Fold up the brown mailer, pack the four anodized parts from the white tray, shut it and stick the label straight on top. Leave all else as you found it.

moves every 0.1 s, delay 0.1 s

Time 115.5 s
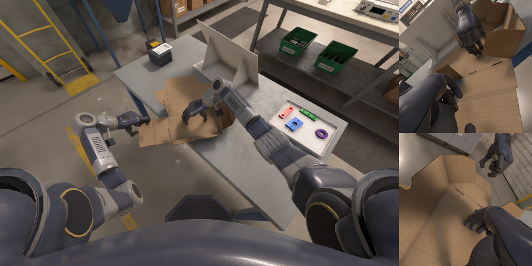C561 R490661354499600501401499486079t515499624i521593625m504594625r487594622l473593608e554609295 L425657340519597515423524440030t516484607i516422608m506456575r490460566l478461559e434630259 E500560

L496506501
hold
hold
hold
hold
L500505500
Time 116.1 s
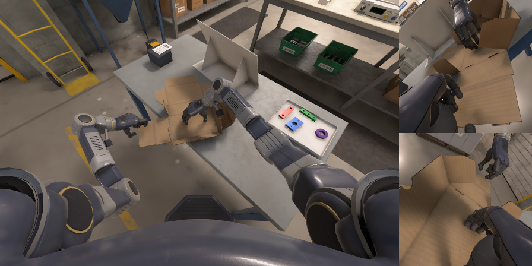C561 R490661354499600501401499486079t515500624i521593625m504594625r487594622l473593608e554609295 L422661340518597513422523442030t516484607i516422608m506456575r490460566l478461559e432629260 E500560

L500509500
L500512500
Rm500490501 L501512501
L503507501
L506502502
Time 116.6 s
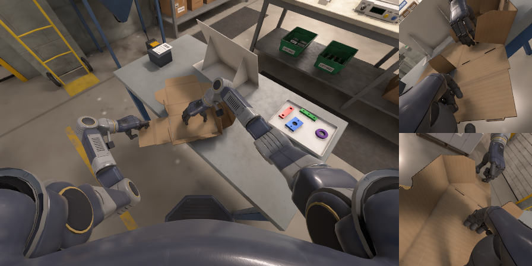C561 R490661354499600501401499486079t515500624i521593625m504594625r487594622l473593608e554609295 L422665340518597513422523442030t516484607i516422608m506456575r490460566l478461559e433630259 E500560

L509500503
L510500503
Rt500516501 L507500502t500499500
hold
Lt501497499
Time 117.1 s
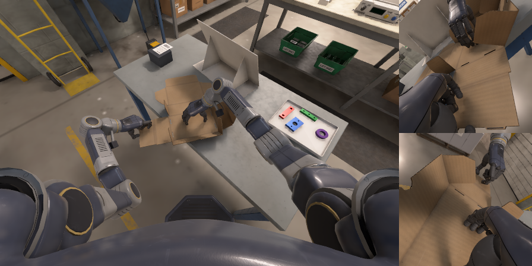C561 R491661354499600501401499486079t515500624i521593625m504593625r487594622l473593608e554609295 L425665341518597513422522442032t515486608i516422608m506456575r490460566l478461559e434630259 E500560

hold
L505497501t501496498
L505495502
L505495502t502496498
Rm499492502 L506496502t502496498
Rt500515501 L506497502t502495498
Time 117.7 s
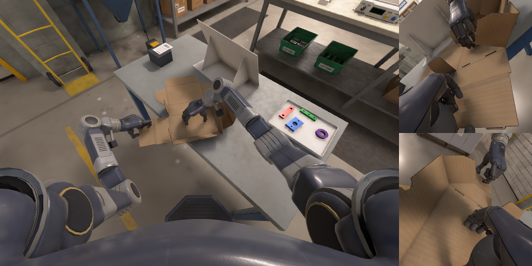C561 R491661354499600501401499486078t515500624i521593625m504593625r487594622l473593608e554609295 L425664341518597513422522442031t515486608i516422608m506456575r490460566l478461559e434630259 E500560

L506498502
Rm500494501 L506497502t502496498
L506497502t503496498
Rt501512500m500496501 L507497502
L507497501t503497498
